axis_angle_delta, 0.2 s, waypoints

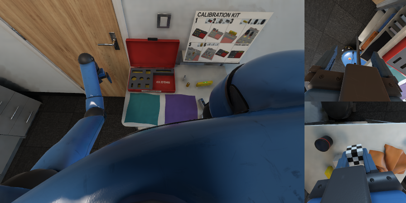R 213 -733 81, 0 -2 -100, -97 25 -1, 39. L 631 147 116, 0 0 -100, 0 -100 0, 94. Base. Head -22 66. Camera 85 -23 775, 38 -15 -91, -37 -93 0

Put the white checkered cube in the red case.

right position: 3.4 3.0 2.0; rotation: -0.32 -0.09 0.94 5.8; gripper: 3.1
left position: 0.0 0.0 -0.1
base: 0.0 0.0 0.0
head: 0.1 -0.4
